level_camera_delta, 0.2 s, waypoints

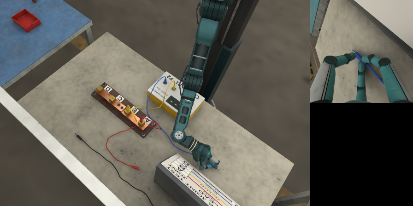R 328 1212 289, 57 75 -33, -65 66 37, 14, tips 0 -25 152, 9 5 150, -9 5 150. Base. Camera 1228, 3 89 46, 100 -4 0

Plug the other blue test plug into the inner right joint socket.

R500500500500500500486t500500500i490495494m510495494 B500500500
